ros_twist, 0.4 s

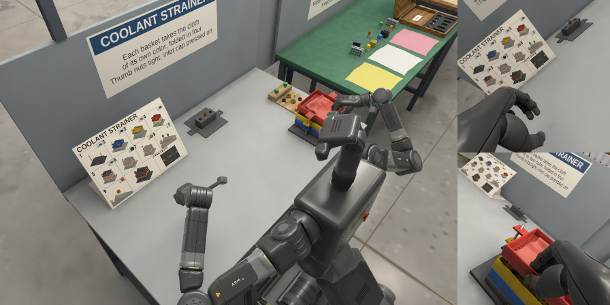R 277 -525 132, 28 20 -94, 90 30 33, 0, tips 18 41 123, 21 55 127, 4 50 125, -12 45 121, -28 49 109. L 396 279 164, -1 -9 -100, -99 17 0, 28, tips 15 -25 124, 24 -68 125, 6 -69 125, -10 -40 66, -22 -39 59. Base. Camera -143 674 1188, 45 -49 -75, -73 -68 0

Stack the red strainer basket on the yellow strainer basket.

right_twist: {linear: {x: 0.000, y: 0.000, z: -0.029}, angular: {x: 0.00, y: 0.01, z: 0.00}}
right_gripper: {position: 0.000}
right_thumb: {thumb_x: 0.000, thumb_y: 0.000, thumb_z: 0.000}
right_index: {index_x: 0.000, index_y: 0.000, index_z: 0.000}
right_middle: {middle_x: 0.000, middle_y: 0.000, middle_z: 0.000}
right_ring: {ring_x: 0.000, ring_y: 0.000, ring_z: 0.000}
right_little: {little_x: 0.000, little_y: 0.000, little_z: 0.000}
left_twist: {linear: {x: 0.000, y: 0.000, z: 0.000}, angular: {x: 0.00, y: 0.00, z: 0.00}}
left_gripper: {position: 0.029}
left_thumb: {thumb_x: 0.000, thumb_y: 0.000, thumb_z: 0.000}
left_index: {index_x: 0.000, index_y: 0.000, index_z: 0.000}
left_middle: {middle_x: 0.000, middle_y: 0.000, middle_z: 0.000}
left_ring: {ring_x: 0.000, ring_y: 0.000, ring_z: 0.000}
left_little: {little_x: 0.000, little_y: 0.000, little_z: 0.000}
cmd_vel: {linear: {x: 0.000, y: 0.000}, angular: {z: 0.000}}
